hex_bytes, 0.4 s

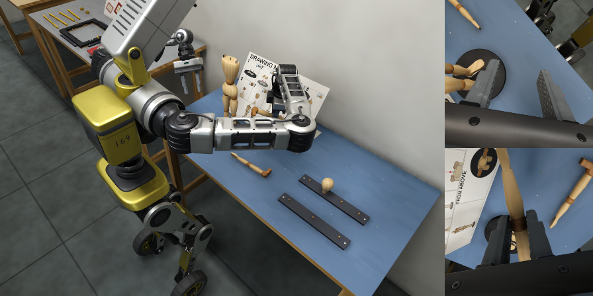R 189 768 915, -6 98 16, -10 16 -98, 19. L -131 739 1045, 14 83 -55, -97 22 10, 46. Base. Camera 979, -1 72 70, 100 1 0

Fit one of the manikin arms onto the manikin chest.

6816ED6AC99E50B332FE5C744EB90398C7CFA4C943800800800
